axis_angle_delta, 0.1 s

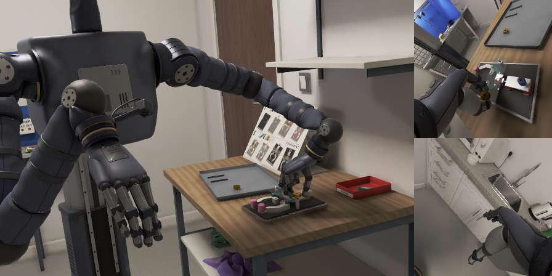R 469 -134 262, 0 0 -100, 100 0 0, 96, tips 15 -12 123, 21 106 124, 4 106 125, -13 107 122, -28 104 102. L 209 529 69, 0 0 -100, 83 56 0, 22, tips 15 -25 124, 25 -61 126, 6 -63 126, -10 -43 56, -22 -42 51. Base. Camera 1059 -403 524, -79 57 -20, 60 80 -9

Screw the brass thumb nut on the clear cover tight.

right position: 0.0 0.0 0.0
left position: 0.0 0.0 0.1; rotation: 0.00 0.00 1.00 16.7; gripper: 3.7; thumb: -0.1 0.9 0.0; index: 0.0 -1.3 0.0; middle: 0.0 -1.1 0.0; ring: 0.0 0.2 0.2; little: 0.0 0.0 0.0
base: 0.0 0.0 0.0
